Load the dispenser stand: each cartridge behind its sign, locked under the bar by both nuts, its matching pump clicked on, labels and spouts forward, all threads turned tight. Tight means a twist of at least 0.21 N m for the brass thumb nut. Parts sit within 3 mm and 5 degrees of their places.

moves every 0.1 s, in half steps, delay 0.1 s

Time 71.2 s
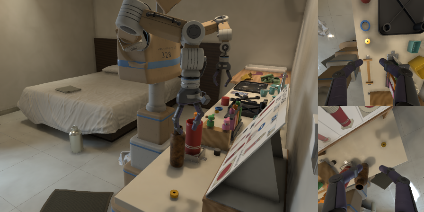C520 R524580417500600500411500454039t500472646i500528646e478491439 L602584598501600500586499449040t500529646i500472647e604489644

R454560420498532501500e511560490 L497614530e514586506
R467592447498524501500e518574491 L499618512e513596494
R482614473498514501500e524582495 L497614504e505592488
R496618493 L496600502e504576485
R499616503 L496576502e502550486
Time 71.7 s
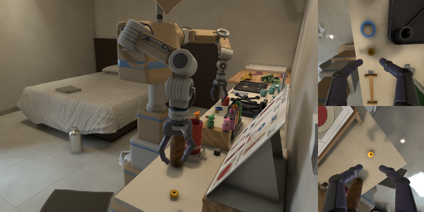C520 R514601401499600501403499475039t500472646i500528646e480506436 L602614604500600501586501449040t500529646i500472647e607511647

R503606505 L498550501
R504576507 L500522500
R501552506 L498510501
R500524504
R500510504
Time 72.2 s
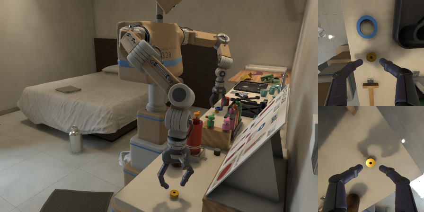C520 R514623401499600500403499475039t500472646i500528646e486522439 L602624604500600501586500449040t500529646i500472647e607519644

R500502504
hold
hold
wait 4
R498494505 L500500500
hold
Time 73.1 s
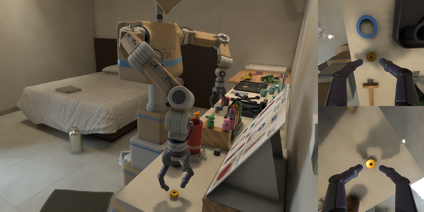C520 R515624401500600500403500475039t500472646i500528646e487524439 L602624604500600501586500449040t500529646i500472647e607519645

hold
hold
L499514503
L500530504497500499500
R499496503 L500534504
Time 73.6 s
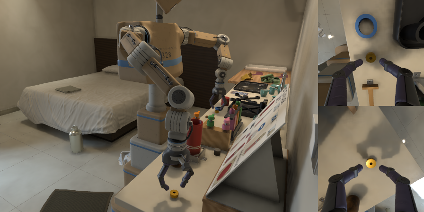C520 R515624401500600500403500475039t500472646i500528646e487523439 L602627603500600500586500449040t500529646i500472647e607520644

L499526503
L499514503
hold
hold
R497496504
Lt500493500i500506500
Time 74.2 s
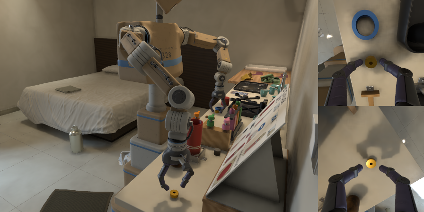C520 R515624401500600500403500475039t500472646i500528646e487523439 L602632604500600500586499449040t500529646i500472647e606524644

Lt500498499i500502499
Lt500494498i500509498
Lt500495500i500505500
Lt500496501
Lt500502501i500499501
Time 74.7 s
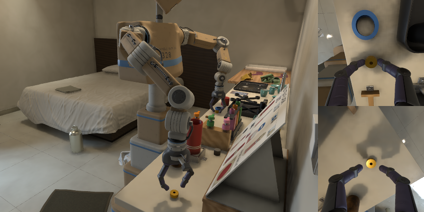C520 R515624401500600500403500475039t500472646i500528646e487523439 L602631604501600500586499449027t500522646i500479646e606524644

L498498501t500497499i500507498
Lt500492497i500514495
Lt500488495i500518493
Li500516494
Lt500487496i500517494
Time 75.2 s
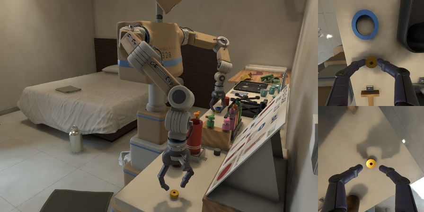C520 R515624401500600500403500475039t500472646i500528646e487523439 L602632604500600500586499449023t500521645i500481646e606524644

Li500518494
hold
R497500504
R497514504499500498500
R497528504
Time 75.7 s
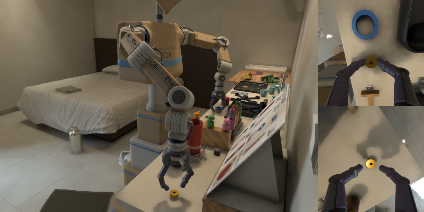C520 R515625401500600500403500475039t500472646i500528646e487523439 L602631604500600500586499449023t500521646i500481646e606524644

R497530504
R499526503
R499514503
R497502504
hold
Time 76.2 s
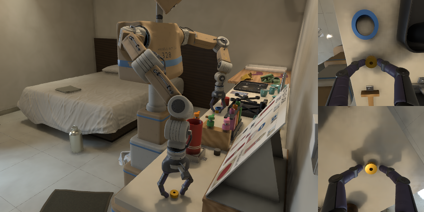C520 R515632401500600500403500475039t500472646i500528646e490530442 L602631604500600500586499449023t500521646i500481646e606524644

hold
Rt500505500i500495500
Rt500511500i500488500
Rt500511500
Rt500502500i500495499
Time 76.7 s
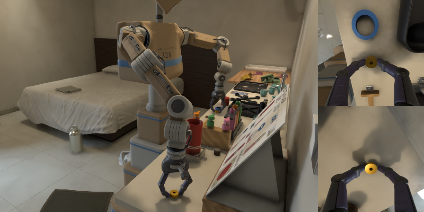C520 R515632401500600500403500475027t500478646i500522647e489530442 L602632604500600500586499449023t500521646i500481646e606524644

Rt500505498i500490496
Rt500510496i500482493
Rt500512495i500483493
Rt500514495i500482493
hold
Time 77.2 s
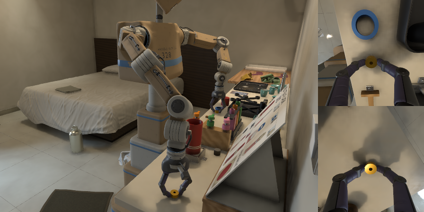C520 R515632401500600500403500475023t500479645i500519646e489530442 L602631604500600500586499449023t500521646i500481646e606524644

hold
R499474503 L499478503
R499450503 L499452503
R497420504 L498422501
R495396504 L498398501501498502500
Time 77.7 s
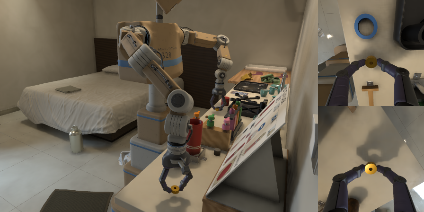C520 R515625401500600500403500475023t500480645i500519646e487525440 L602625604501600499586499449023t500521646i500481646e606521645

R497376504500490500500 L498380501501480502500e501428520
R498372505501478502500e476434492 L500376500501458502500e499426516
R506372513501468502500 L497374490501432502500e495426503
R516380528503458501500 L491380473501412502500e497424484
R535404554503450501500 L483406444501400502500e502432441
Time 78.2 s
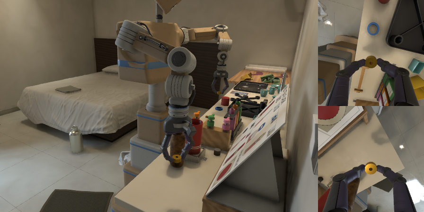C520 R516594402501600499409500458023t500480645i500519646e477506436 L602594602500600499599499484023t500521646i500481646e606503651

R555434580501446502500 L477436416501394502500e508448412
R569466595501444502500 L475466399501392502500e505458386
R572486603501442502500 L473486395501392502500e500474382
R573496604501440502500 L473496395498392501500e494492387
R575496608502438499500 L471498394498390501500e489508392
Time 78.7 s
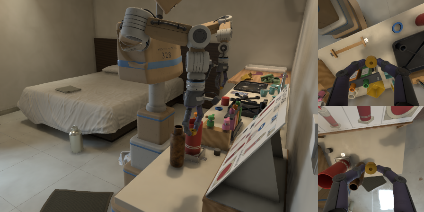C520 R532582424500600499441499419023t500480645i500519646e481497438 L596582577500600500569500572023t500521646i500481646e606490628

R572496607502442499500e571486527 L471496394498392501500e479506394
R572496607502444499500 L469496391498392501500e470504392
R574496606503446501500 L471498385497392499500e460510391
R572498603503452501500 L471498387497400499500
R566498594500458500500 L472498393497414499500
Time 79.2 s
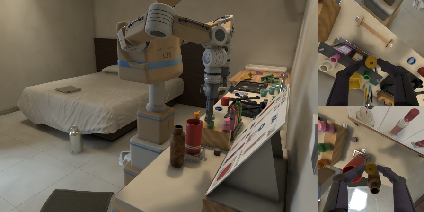C520 R552582451499600500490500401023t500480645i500519646e500493446 L589582547500600500478500598023t500521646i500481646e599491599

R557496584499468498500 L476498409500432500500
R542496562502478499500e550494542 L481498434499452498500
R526496539502488499500 L490496461497472499500
R510496520 L497496484
hold
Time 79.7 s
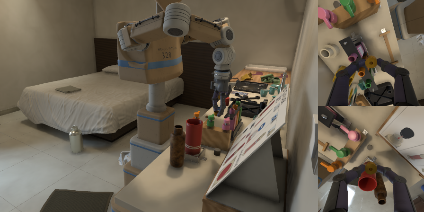C520 R564582467500600500512500401023t500480645i500519646e514492457 L584582528500600500436500577023t500521646i500481646e588496579

R499496503
hold
hold
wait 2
L501496506
hold
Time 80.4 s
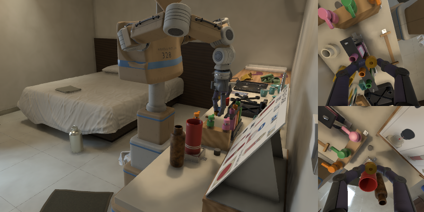C520 R564582468500600500512500401023t500480645i500519646e514492457 L584582528500600500437500577023t500521646i500481646e587496579

hold
L497498504
hold
B500503499
B502511495
B504523490
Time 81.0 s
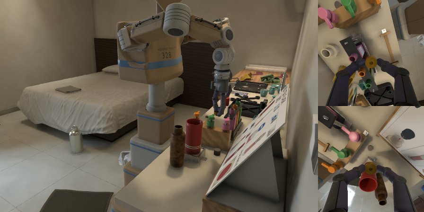C520 R564582468500600501511501401023t500480645i500519646e515492457 L584582528500600500437500578023t500521646i500481646e588496580

B505535485
B507546481
B509555477
B510560475
B511565472
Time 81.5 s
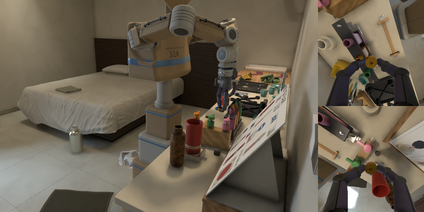C520 R572582482500600500505500400023t500480645i500519646e521492472 L596582541500600500442500582023t500521646i500481646e602496590

B512566472
B511564473
B510559475
B509553478
B507545481
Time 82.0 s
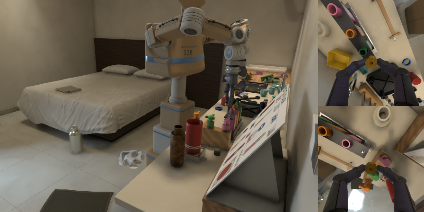C520 R585582500500600500495500400023t500480645i500519646e533492495 L615582556500600500450500587023t500521646i500481646e625496604

B505533486
B503523490
B502510496
hold
hold
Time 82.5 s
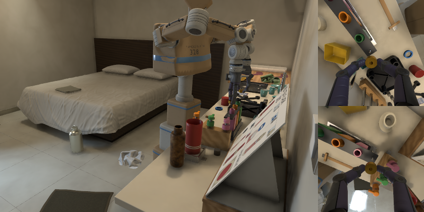C520 R591582507500600500491500400023t500480645i500519646e540492506 L623582562500600500454500589023t500521646i500481646e636496611

hold
hold
hold
R500518504 L502518504
R498538501498498501500 L499538503500498500500
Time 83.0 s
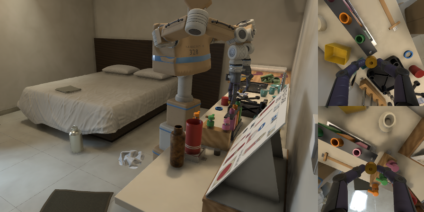C520 R591582506500600500491500400023t500480645i500519646e540492506 L623583561500600500454500589023t500521646i500481646e637496611

R500544500 L499544503
R501538502 L501538502500498500500
R500524504i500483494 L501522502
R498510505 L498510505
hold
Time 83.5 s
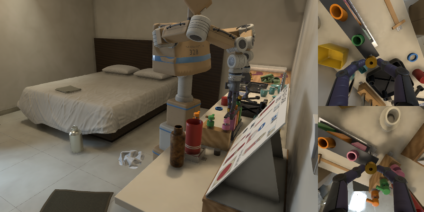C520 R591593506500600500492500400023t500480645i500519646e542498506 L623592561500600500452500588023t500521646i500481646e636503609

hold
R499496503
hold
L499498503
R499500503 L499500503
R497506504 L498504501
R496508502 L498508501
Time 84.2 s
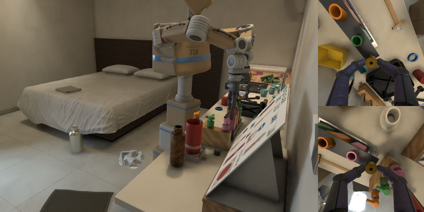C520 R591593506500600500492500400023t500480645i500519646e542498505 L623593561500600500452500588023t500521646i500481646e636503609

R496508502 L498508501
R499506503 L499506503
R499506503 L500506504
R499506503 L500506504
R499506503 L500506504
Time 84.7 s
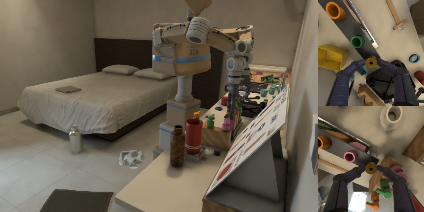C520 R590596506500600500492500400023t500480645i500520646e542500505 L623596561500600500453500588023t500521646i500481646e635505609

R500506504 L499508503
R500506504 L499506503
R499502503 L499502503
R499496503 L500496504
hold
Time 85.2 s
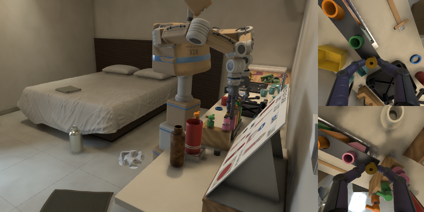C520 R590598506500600500492500400023t500480645i500520646e543501505 L623597561500600500452500588023t500521646i500482646e635506608

L499498503
hold
hold
hold
R499496503500546500500 L499498503498546501500
R499496503499594498500 L499498503498594501500
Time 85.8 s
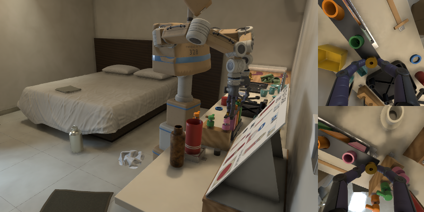C520 R590598506500600500492500400023t500480645i500520646e543501505 L623597561500600500452500588023t500521646i500482646e635506608

R500498504499616498500 L499498503500616500500
R500498504500616500500 L500498504500616500500e487472495
R501498502500618500500e506510504 L500498504500618500500
R501496502500618500500e507498505 L500498504500616500500e488488495
R500496504498616501500 L502498504500614500500e499504498
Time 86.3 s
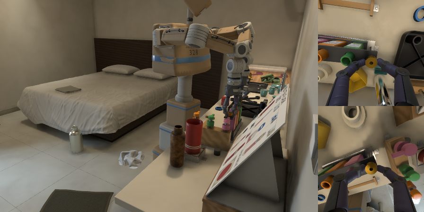C520 R590598506500600500413500451023t500481645i500520646e541506504 L623597561500600500546500589023t500521646i500481646e633500608

R500498504498616501500e506502504 L502498504500614500500e502508499
R501498502499618498500e506500504 L502498504500616500500e500506500
R501496502499616498500e504496503 L502498504500614500500
R499496503500618500500 L502498504500616500500e494502496
R499498503500618500500e506502504 L502498504500616500500e496508497
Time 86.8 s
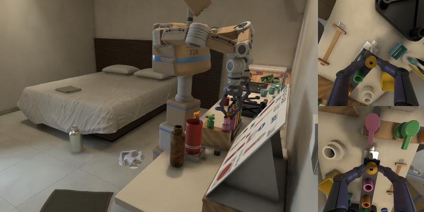C520 R590598506500600500415500552023t500481645i500520646e542505504 L623597561500600501600500504023t500520646i500481646e633499608

R501498502500618500500e506498504 L502498504498618501500i500519492e503508501
R502496504498618501500 L501498502498618501500e496506497
R500496504497618499500i500481493e504504503 L501498502500618500500e496504497
R499498503499616498500e503500501 L501498502500614500500e497500499
R501498502499616498500e504500503 L501498502500614500500e496504497
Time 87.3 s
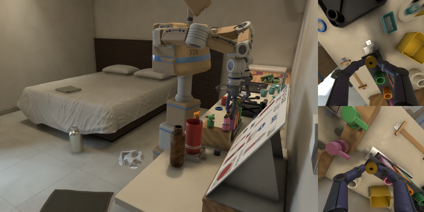C520 R590598506499600499505501600023t500481645i500520646e542506504 L623597561500600501552501414023t500520646i500480646e633500608

R501496502500616500500e504502503 L501498502498614501500e496502497
R501496502500616500500e504504503 L501498502498616501500e503502501
R501498502499618498500e504500503 L501498502498618501500e500502500
R501498502499616498500 L501498502500614500500e499506498
R501496502499618498500e501500502 L501498502500616500500
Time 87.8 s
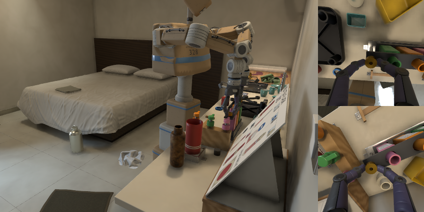C520 R590598506499600500590500544023t500480645i500520646e542505504 L623597561500600501451501413023t500520646i500481646e633500608

R499498503500616500500e504498505 L501498502498616501500e497498499
R499498503500618500500e506502504 L501498502498618501500e504502503
R499498503500618500500 L499498503498616501500
R499498503498610501500 L499498503500608500500
R499498503498572501500 L499498503500572500500
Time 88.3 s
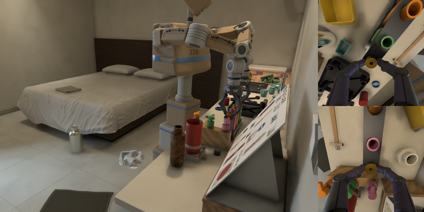C520 R590598506500600500582500442023t500480645i500519646e541506504 L623598561500600500400500499023t500521646i500481646e632499608

hold
R499496503499504498500
hold
hold
R499498503500496500500t500510497i500487496 L499498503500496500500t500491497i500514495
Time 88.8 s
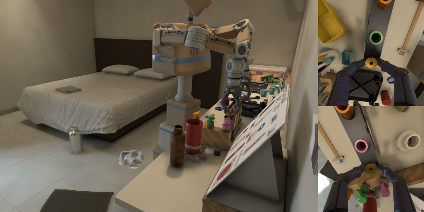C520 R590598506500600500559500420023t500480645i500519646e541508503 L623598561500600500405500531023t500521646i500481646e631497607

R499498503500484500500t500503499i500495499 L499498503500486500500t500497499i500505499
R499498503500446500500t500499500i500501500e507486505 L499498503500448500500t500501500i500499500
R499498503500406500500t500497500i500503500 L499498503499408498500t500503500i500497500
R499498503500386500500t500496500i500505500 L499498503499388498500t500505500i500496500
R499498503498382501500 L500498504500384500500
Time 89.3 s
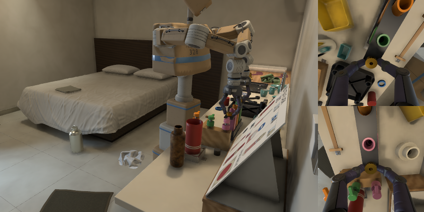C520 R590598506500600500585500447027t500477646i500521647e541506504 L623598560500600500400500494027t500523646i500479646e632499607

R499494503498382501500i500503500e512476510 L500498504500384500500t500502500i500498500
R498496505500382500500t500499500i500502500 L500498504500384500500i500498500
R498496505500380500500t500499500 L500498504499382498500i500498500
R499496503500380500500 L498498505499384498500i500498500
R499496503500380500500 L497496504500382500500e497510499
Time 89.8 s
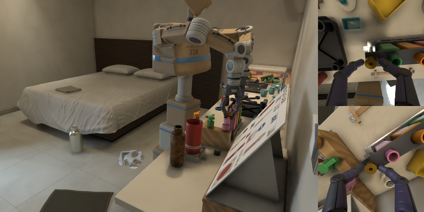C520 R590598506500600500587500550035t500474646i500525647e542500505 L623598560500600500456500410034t500526646i500476646e635506608

R499496503500384500500e507500505 L499496503500386500500e495498494
R499496503498382501500e505508502 L499498503500384500500e495500498
R497498504498380501500 L500498504500382500500e497500499
R500496504500382500500e506502504 L500498504500384500500e497500499
R499496503500382500500e503506501 L500496504500384500500e496500497
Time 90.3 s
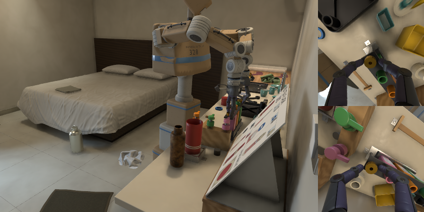C520 R590598506500600500496500600035t500474646i500526647e543498506 L623598560500600500558500418035t500526646i500474646e635507608

R499496503500384500500e503506501 L499496503500386500500e497502495
R497498504500382500500e505506502 L499498503500384500500e497502499
R499498503500382500500 L498498505500384500500e498504501
R499496503500380500500e506502504 L500498504500384500500e498504501
R500496504497380499500e503508501 L500498504500382500500e498502496
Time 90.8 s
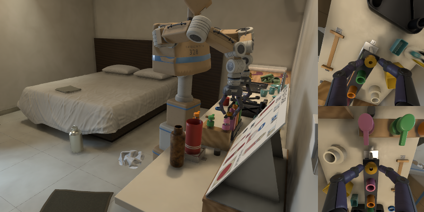C520 R590598506500600501410500544035t500474646i500526647e543498506 L623598560500600500599500510035t500526646i500474646e635507608

R497496504499384498500e503506501 L500498504500386500500e497498499
R497496504500380500500e504502503 L499496503500384500500e498502496
R499496503500382500500e506504504 L500496504500384500500e498506501
R501496502500384500500 L500498504500384500500e499502498
R499498503500384500500t500504500i500495500e505502502 L500498504500386500500t500495500i500504500e502502499
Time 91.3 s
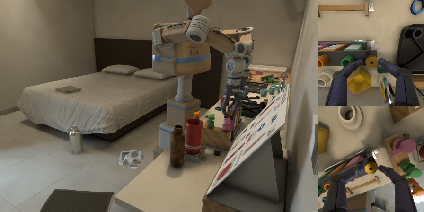C520 R590597506500600500420500440035t500474646i500526647e543499506 L623598560500600500538500592035t500526646i500475646e636507609

R498496505500380500500 L498498505500384500500e499500498
R497496504500392500500t500504500i500495500 L498498505500394500500t500495500i500504500
R499496503500436500500t500504500i500496500 L499496503500436500500t500501500i500504500
R499498503500488500500t500502499i500495498 L499496503500488500500t500498500i500501500
R499498503500548500500t500507498i500488496 L499498503498550501500t500494498i500507498
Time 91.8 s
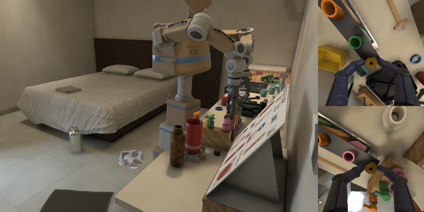C520 R590598506500600500500500400027t500478646i500521647e544496507 L623598561500600500451500587027t500522646i500479646e636509609

R499496503499594498500t500511496i500482493 L499498503498594501500t500488496i500514495e496478497
R499496503500618500500t500512496i500482493 L500498504500616500500t500485495i500518493
R500496504500620500500t500513495i500482493 L502496504499620498500
R500498504500620500500 L502496504500622500500
R500496504500622500500t500512496 L501496502500622500500
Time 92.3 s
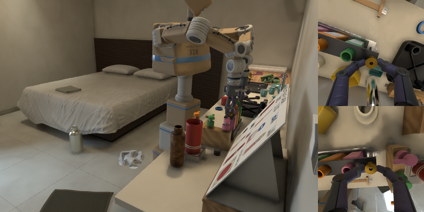C520 R590598506500600501430500429023t500480645i500519646e542501505 L623598561500600500526500597023t500521646i500481646e635504608

R499496503500620500500i500481493 L501496502498620501500
R499496503498622501500 L501496502498622501500e495492498
R500496504498622501500e505508502 L501498502498622501500e494504496
R502496504500622500500e506498504 L501498502500622500500e496504497
R501496502500620500500 L501496502499622498500e499506498
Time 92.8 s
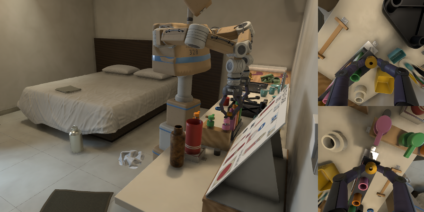C520 R590598506500600500405500531023t500480645i500519646e541506504 L623598561499600501598501520023t500520646i500481646e633500608

R499496503500620500500e506502504 L501496502498620501500e500504500
R499498503500622500500e505496502 L501498502498622501500e500504500
R499496503500620500500e506498504 L501496502500620500500e494502496
R501496502500620500500e506500504 L499496503499620498500e494500496
R501498502500622500500 L499498503500622500500e496502497
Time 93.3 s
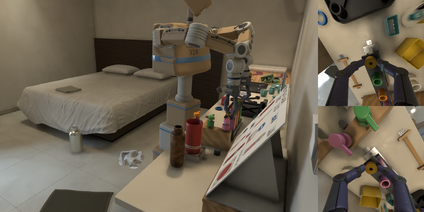C520 R590598506500600500484500599023t500480645i500519646e541505504 L623598561500600501562501422023t500519646i500480646e633501608

R499496503500622500500e505502502 L499498503498622501500e497504499
R499496503500622500500e506498504 L499498503498620501500e497502499
R499498503498622501500e506500504 L499496503498622501500e500502500
R501498502500622500500e505502502 L499496503500622500500t500489496i500519493e500502500
R499496503500622500500 L499498503500622500500e496502497
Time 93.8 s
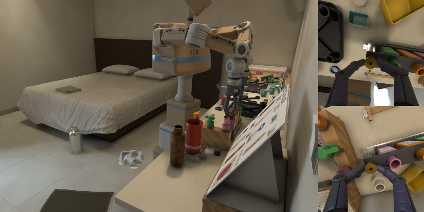C520 R590598506500600500581500558023t500480645i500519646e541506504 L623598561500600500458500409023t500519646i500480646e633500608

R499496503500620500500e504502503 L499498503500620500500e496500497
R499498503500622500500e504502503 L502498504498622501500e503504501
R499496503500620500500e503498501 L502496504498620501500
R499496503500620500500 L502496504500620500500
R499498503498612501500 L499498503500612500500
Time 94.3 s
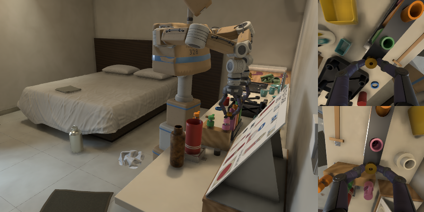C520 R590598506500600501588500453023t500480646i500519646e541506504 L623598561500600500400500498023t500520646i500481646e633499608

R499498503500572500500 L499498503500570500500
R499496503500528500500 L500496504498528501500
hold
L501498502500500500500
hold
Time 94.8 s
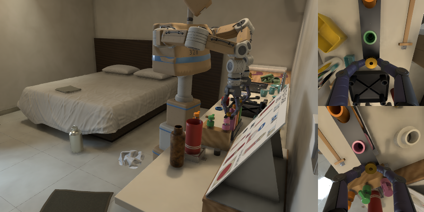C520 R590598506500600501551501414023t500480646i500519646e541508504 L623598561500600499413500549023t500520646i500481646e631496607

hold
R499498503500496500500t500510497i500486496 L500496504500496500500t500490497i500513496
R499498503500486500500t500503499i500495499 L500496504500484500500t500497499i500504499
R499496503500446500500t500499500i500501500e507486501 L499498503500446500500t500501500i500499500
R499496503499404498500t500497500i500503500 L499498503499406498500t500503500i500497500
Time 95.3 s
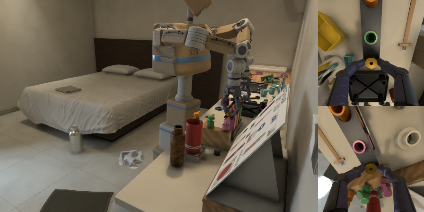C520 R590598506500600501555501417024t500479646i500519646e541508504 L623598561500600500411500545023t500521646i500481646e631496607

R499498503499382498500t500496500i500505500 L499498503499384498500t500504500i500495500
R497498504500380500500 L500496504500380500500
R500496504500378500500e512474510 L500498504500378500500t500503500i500498500
R500496504500380500500i500502500 L500498504500380500500i500498500
R497496504500382500500t500499500 L498498505500382500500
